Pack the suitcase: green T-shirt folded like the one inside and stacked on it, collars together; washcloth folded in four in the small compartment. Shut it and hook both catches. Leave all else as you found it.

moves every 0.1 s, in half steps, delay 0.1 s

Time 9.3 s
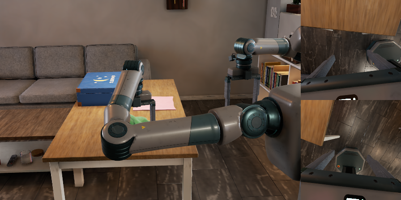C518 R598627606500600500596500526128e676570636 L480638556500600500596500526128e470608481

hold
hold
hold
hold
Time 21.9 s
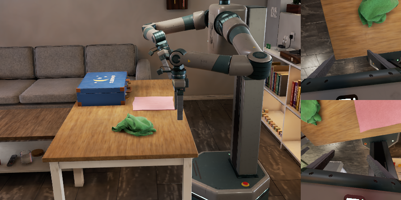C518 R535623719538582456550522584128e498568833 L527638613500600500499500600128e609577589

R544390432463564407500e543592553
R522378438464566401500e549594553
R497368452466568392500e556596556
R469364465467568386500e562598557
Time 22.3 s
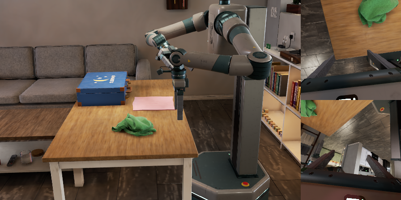C518 R543607707549549428581504558128e504581841 L527638613500600500499500600128e609576589

R440366483466566382500e569596560
R411372503466564378500e577594558
R386386523463562375500e583592559
R364404545462560371500e587590556
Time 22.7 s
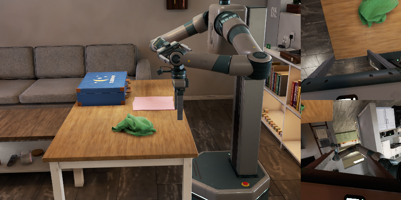C518 R536586703536507407585457529128e513594850 L527638613500600500499500600128e609577589

R346424565460560369500
R334446586458558370500
R329470603454554372500e590574543
R330498619451554375500e591570539
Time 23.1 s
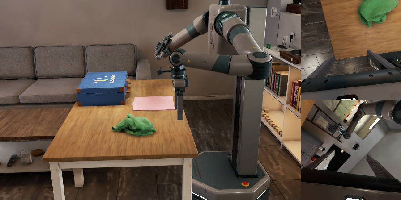C518 R514573711497475403546414521128e525606859 L527638613500600500499500600128e609577589

R335526635447552378500e589562535
R348552646446552382500e586554534
R362576656445554389500e582546533
R381596662446554394500e580540531
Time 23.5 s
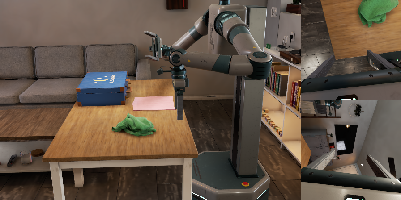C518 R487574730451469418491409540128e539615866 L527638613500600500499500600128e609577589

R402614666448554400500e577534530
R426626663449554408500e573530528
R450632661452554414500e568524525
R470634655456554421500e564520522
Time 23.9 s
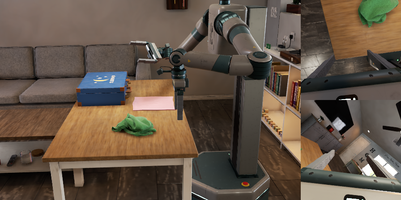C518 R470590755419486444463438569128e551620871 L527638613500600500499500600128e609577589

R488632647461552428500e561516521
R505626638465552436500e557514519
R517618627470548443500e550510517
R527608615473546448500e544508516
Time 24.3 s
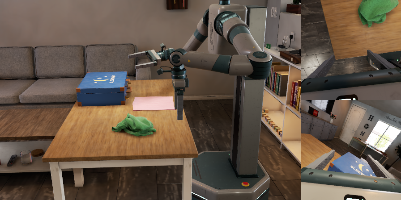C518 R466611778406513469466472590128e561623876 L527638613500600500499500600128e609576589

R535596603477542456500e540506515
R536584591480538461500e535506511
R538572576483532467500e528504509
R533556563489528474500e522502508
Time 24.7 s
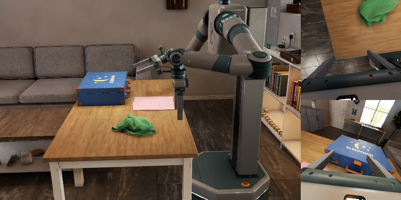C518 R471627795407534487483492598128e569624879 L527638613500600500499500600128e609576589

R528544549492522479500
R522530537495516485500
R515518524496510491500
hold
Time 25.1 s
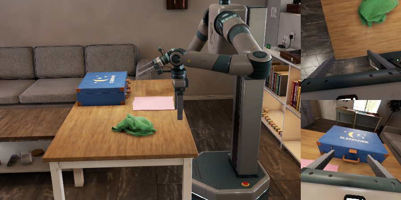C518 R475635803411545497496499600128e572624880 L527638613500600500499500600128e609576589

hold
R503500504
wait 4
R502498502
hold
R505498503
hold
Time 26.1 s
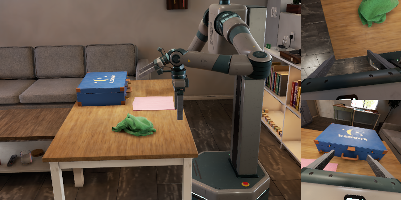C518 R476637805412547498498500600128e573624880 L527638613500600500499500600128e609576589

R503498504
hold
hold
R482510502500500500479
R462520502500500500460
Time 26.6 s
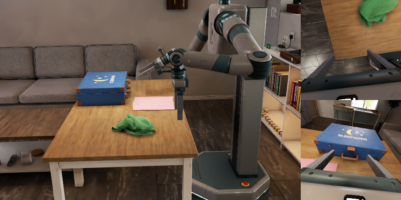C518 R477637805412547498498500600128e573624880 L527638613500600500499500600128e609576589

R445530501500500500476
R439532502500500500478e475504485
R439534502e473502485
R441532501e473502485
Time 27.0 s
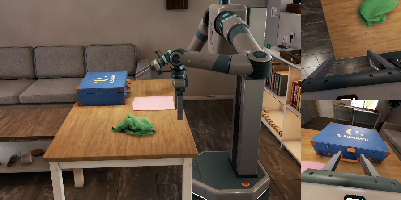C518 R469641805412547499498500600065e570624878 L527638613500600500499500600128e609576589

R451528501e479502486
R464520501e484502489
R474514501e486502491
R478512500498500502496e488502492
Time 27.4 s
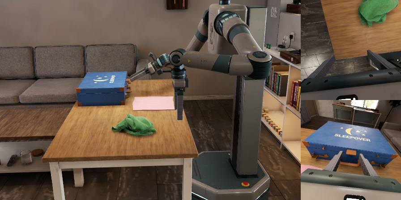C518 R461645805412547499498500600066e567625876 L527638613500600500499500600128e609576589

R478512500
R480510502
R486506503500500500500
hold
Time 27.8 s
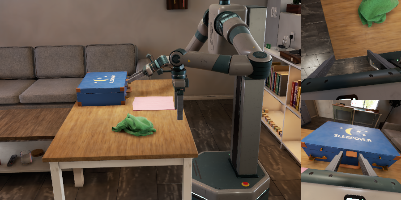C518 R457647805411546498498500600062e565625875 L527638613500600500499500600128e609576589

R498500500
hold
hold
hold
hold
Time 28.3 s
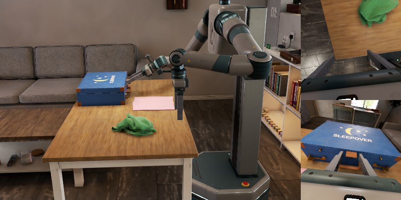C518 R456648805412547499498500600062e565625875 L527638613500600500499500600128e609576589

hold
R502498502500500500494
hold
R502498502500500500494
hold
R500498502500500500494
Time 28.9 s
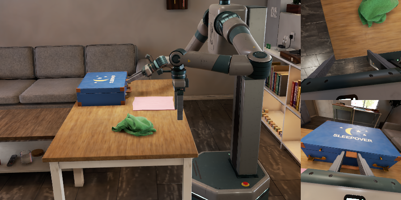C518 R456648805412547499498500600049e565625875 L527638613500600500499500600128e609576589

hold
R502498502500500500494
hold
hold
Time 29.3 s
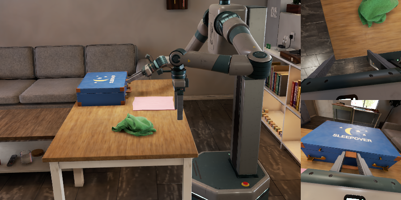C518 R456648805412547499499500600044e565625874 L527638613500600500499500600128e609576589

hold
R500488500
R500474500
R496456501498500502500
R494438499
R488422500499500506500
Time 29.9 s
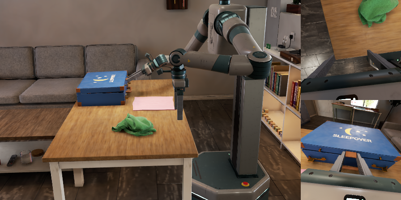C518 R456645805412548499499500600044e563624875 L527638613500600500499500600128e609576589

R482406500e458472506
R474398501499498506500
R469394500
R464396501499500506500
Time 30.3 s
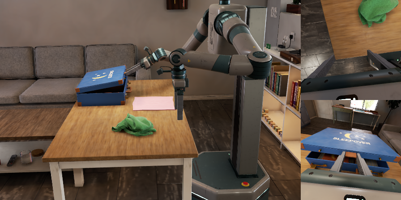C518 R453633805411546499499500600044e558621875 L527638613500600500499500600128e609576589

R457398500
R453400501499500506500e437462492
R447402502
R442404503
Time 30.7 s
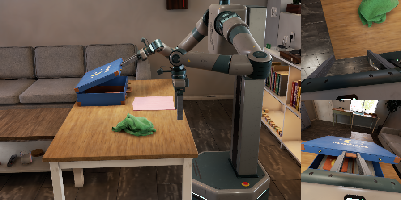C518 R447617805411545499499500600044e548616874 L527638613500600500499500600128e609576589

R437408502501498506500
R435414503
R431416503
R425420503499500506500
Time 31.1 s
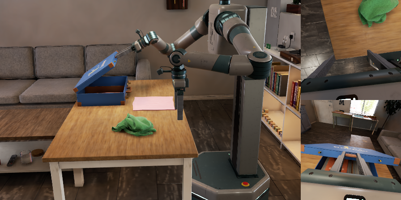C518 R438603805410543499499500600044e538609872 L527638613500600500499500600128e609576589

R421424503e445456480
R419430504
R415434503499500506500
R413440503
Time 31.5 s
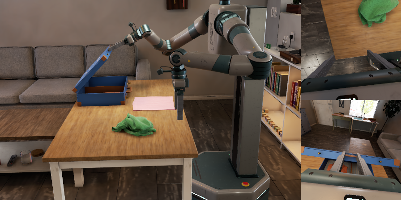C518 R426591804409542499499500600044e529602868 L527638613500600500499500600128e609576589

R409444504499498506500
R407450504
R405454505499500506500
R403460503e458462463
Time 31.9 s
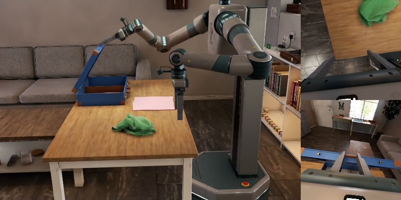C518 R411582804409540499499500600044e520595863 L527638613500600500499500600128e609576589

R399464504499500506500e458460461
R399470504499498506500
R397476504
R397482504499498506500
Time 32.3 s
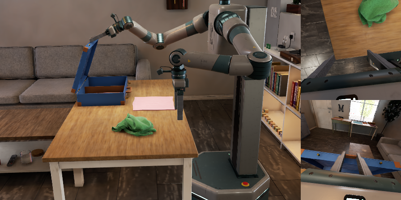C518 R396576804408539499499500600044e513588857 L527638613500600500499500600128e609576589

R397488504
R397494504
R403500505501500504500
R430502506
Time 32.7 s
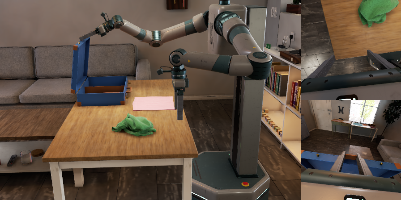C518 R379573804407537498498500600044e507582848 L527638613500600500499500600128e609577589

R460504506
hold
R497502507500500502500
hold
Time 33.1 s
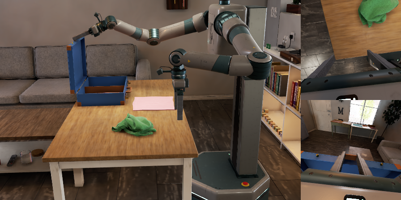C518 R370573804407536499499500600044e503579842 L527638613500600500499500600128e609577589

hold
R491502506
R480500504501500504500
R472500503
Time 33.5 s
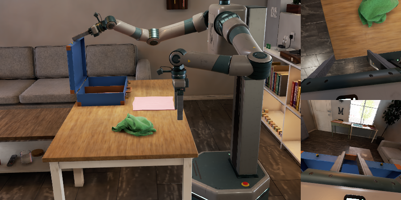C518 R369573804407536498498500600044e503578842 L527638613500600500499500600128e609577589

R468498504499500504500
R464500503499500506500
R458502504
R454504503500498508500
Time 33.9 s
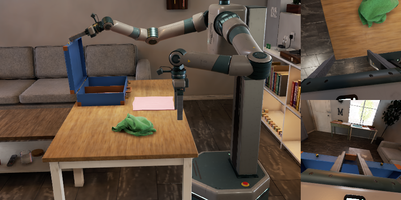C518 R363574804406534499499500600043e501576838 L527638613500600500499500600128e609577589

R456504505500500508500
R468502504
hold
hold
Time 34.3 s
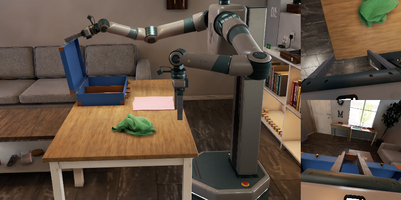C518 R356575804405532499499500600044e499573832 L527638613500600500499500600128e609577589

hold
R503496504
hold
R503496504500500502526
hold
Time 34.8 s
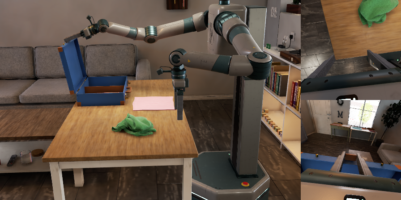C518 R356575804405531499499500600044e499573832 L527638613500600500499500600128e609577589

hold
hold
hold
hold
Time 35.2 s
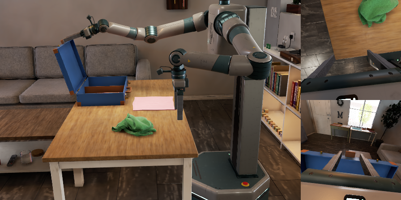C518 R356574805405531499499500600070e499573832 L527638613500600500499500600128e609577589

hold
hold
R525490501500500498503e506502519
R545482503500500498507
R564476504499500496500
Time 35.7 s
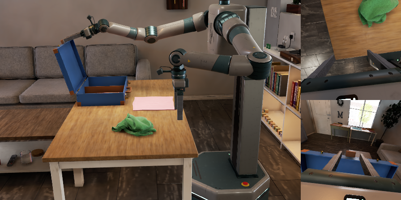C518 R357574804405531499499500600070e499573832 L527638613500600500499500600128e609577589

R571474506499500496510
R572474504499498496500
R574478502499498494511
R584494493500500488500
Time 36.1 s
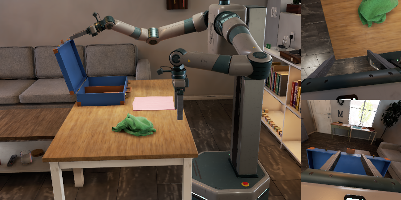C518 R368570804406533499499500600081e502577841 L527638613500600500499500600128e609577589

R601514484500500480500
R611528476501500473500
R619534472500500471500e516514527
R621538472500500469500
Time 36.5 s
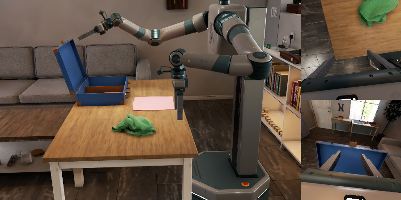C518 R383572802409542499499500600081e506581847 L527638613500600500499500600128e609577589

R621540472500500469504
R621540472500500469500
R623540472502500467500
R622540470502500467500
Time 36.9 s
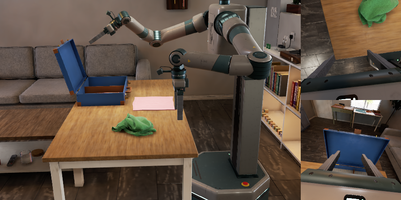C518 R401579797417556499499500600085e508583851 L527638613500600500499500600128e609576589

R622538470502500467500e502506500
R622538470500500467500
R623538472500500467503
R625538471500500467500e500508492
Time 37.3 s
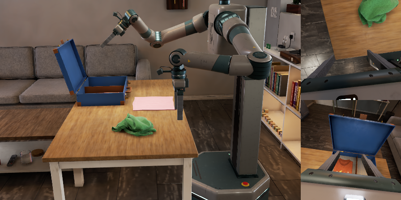C518 R420585792427569499499500600085e509585851 L527638613500600500499500600128e609577589

R625538471500500467500e497488505
R624536469500500469500e494464520
R625536471502500469500e490442531
R625536471502498467500e491434535
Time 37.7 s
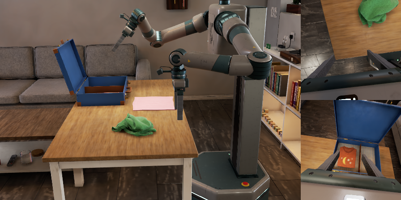C518 R439591786439579499499500600088e509584852 L527638613500600500499500600128e609576589

R620534476502500467503e490430533
R588524483499500476500e491444518
R553514491
hold
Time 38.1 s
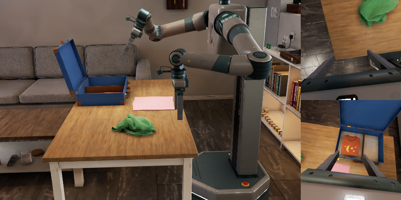C518 R455596782450587500499500600091e508574857 L527638613500600500499500600128e609576589

hold
hold
R503498504
hold
hold
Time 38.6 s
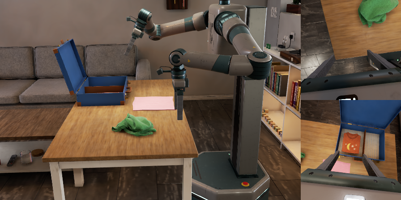C518 R457596782453588499499500600091e508573858 L527638613500600500499500600128e609577589

B500502500
B501509500
B503519500
B504529500
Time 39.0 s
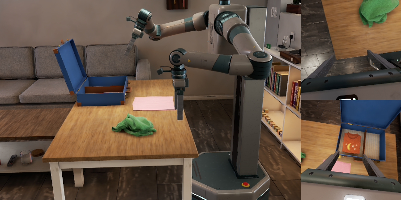C518 R457596781453588499499501600091e508573856 L527638611500600500499500600128e609577588

R500498492502500500500 B505538500
B506546500
B507553501
B507558501
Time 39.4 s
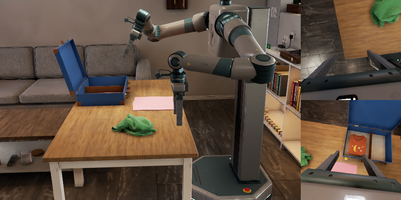C518 R455596762453588499498500600091e505572840 L525638593500600500499500600128e607576572

B508562500
B509565500
B509566500
B508565500
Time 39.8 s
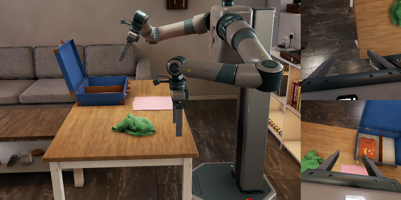C518 R451596735453588499498500600091e502572814 L522638565500600500499500600128e604577546

B508563501
B508559501
B507554500
B506547500
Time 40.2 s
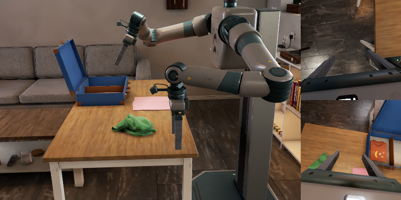C518 R448596707453588500498500600091e499572786 L519638538500600500499500600128e601577518

B505540500
B504531500
B503521500
B501511500
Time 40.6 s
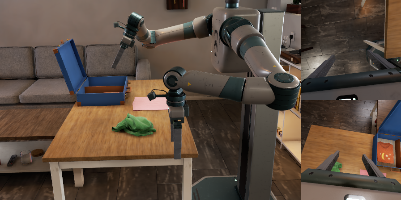C518 R446596691453588500498500600091e497572769 L517638522500600500499500600128e599576501

hold
hold
hold
hold
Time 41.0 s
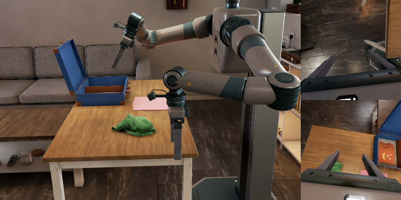C518 R446596691453588499498500600091e497572766 L517638522500600500499500600128e598576498

hold
L502498500 E507506
R503498504 E525521
E544537
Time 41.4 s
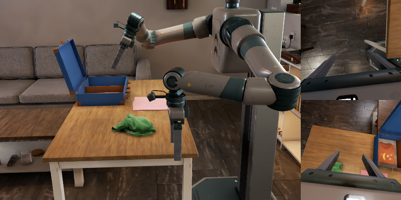C518 R446596690453588499498500600091e496572765 L517638521500600500499500600128e599577498

E550541
E536530
hold
hold
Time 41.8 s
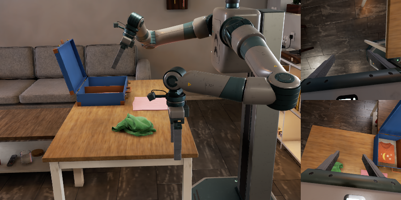C518 R446596690453588499498500600091e497572766 L517638521500600500499500600128e598576498

hold
hold
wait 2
R504522486502490492494e496486500
R508546470504480486490e492472498
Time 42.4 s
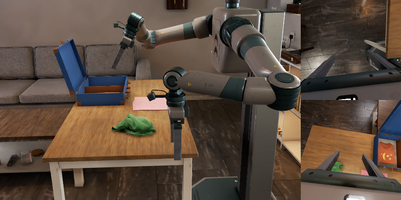C518 R446596690453588499498500600091e497572766 L517638521500600500499500600128e598576498

R511566456506472480500e486458492
R511574452508470476485e484468484
R511574450508468476500
R511574450508468476481
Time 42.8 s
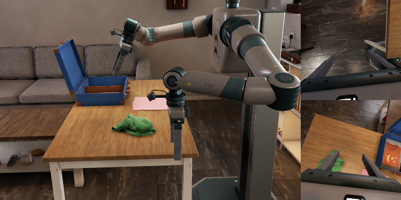C518 R447606684463593497484496599091e495567765 L517638521500600500499500600128e598577498

R513576450506466476500
R513576450506466476495
R513576450508466476500
R513574450508468476496
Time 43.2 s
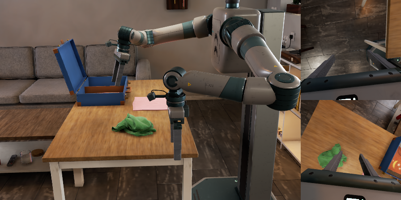C518 R449619675477597496466496594067e493570758 L517638521500600500499500600128e598576498

R513574450508468476500
R513574450508468476495
R513574452508468476500
R511572454506470478500
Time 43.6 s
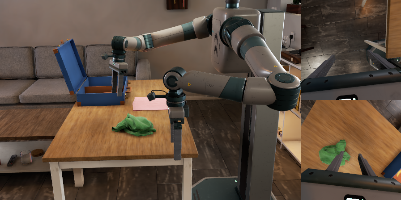C518 R450631667491600498449497586058e490574748 L517638521500600500499500600128e598576498

R509572462504478484500
R506572472
R504572480e504530468
R504572484500498500497
